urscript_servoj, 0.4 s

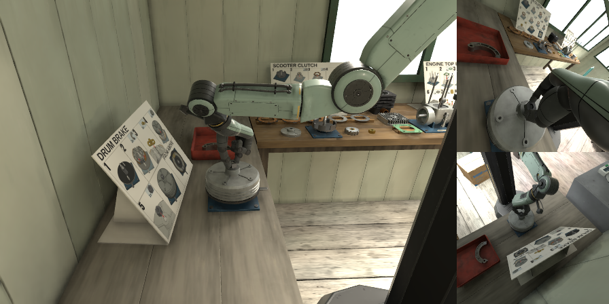R joints 26 28 62 -32 -110 121, 488 -327 135, 0 -2 -100, -88 -47 0, 9, tips 18 37 148, 21 76 150, 8 54 76, -13 52 67. Torso joints 811. Camera 729 441 575, -25 -85 -45, -96 29 0
servoj([0.4583, 0.4872, 1.0754, -0.5559, -1.9152, 2.1049])
rq_move(235)
set_thumb([0.018, 0.037, 0.148])
set_index([0.021, 0.076, 0.150])
set_middle([0.008, 0.054, 0.076])
set_ring([-0.013, 0.052, 0.067])
set_torso([0.811])

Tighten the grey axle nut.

servoj([0.5157, 0.6329, 0.8289, -0.3762, -1.9935, 2.4848])
rq_move(255)
set_thumb([0.023, 0.062, 0.140])
set_index([0.025, 0.053, 0.141])
set_middle([0.008, 0.053, 0.076])
